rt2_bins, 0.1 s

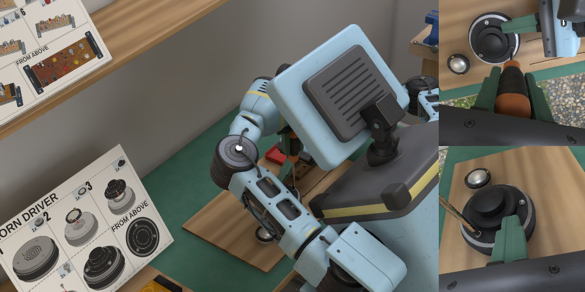R 489 -89 68, 0 85 -53, 100 1 1, 0. L 443 -85 200, 1 1 -100, -45 -89 -1, 29. Base. Camera -456 1145 1360, 55 -58 -60, -76 -64 -7

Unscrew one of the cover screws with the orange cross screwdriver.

0 128 128 128 128 128 128 255 128 128 128 128 128 173 255 128 128 128
